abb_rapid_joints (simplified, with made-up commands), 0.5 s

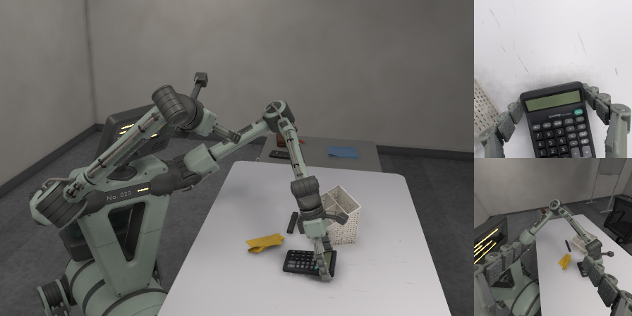R joints 114 10 -56 53 149 -98 152, 444 95 429, -51 74 -44, 86 44 -28, 116. L joints -32 129 26 105 100 -66 -103, 568 392 10, 25 22 -94, 65 -76 0, 103. Torso joints 146. Camera 1389 -509 789, -76 54 -36, 57 82 2
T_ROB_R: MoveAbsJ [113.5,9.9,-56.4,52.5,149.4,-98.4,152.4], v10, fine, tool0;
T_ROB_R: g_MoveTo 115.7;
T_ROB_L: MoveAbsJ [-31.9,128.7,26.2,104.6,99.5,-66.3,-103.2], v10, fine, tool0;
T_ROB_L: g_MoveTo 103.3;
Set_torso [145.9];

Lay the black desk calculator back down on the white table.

T_ROB_R: MoveAbsJ [113.6,9.9,-56.4,52.6,149.4,-98.4,152.5], v10, fine, tool0;
T_ROB_L: MoveAbsJ [-31.9,128.7,26.2,104.7,99.4,-66.2,-103.1], v10, fine, tool0;
T_ROB_L: g_MoveTo 116.0;
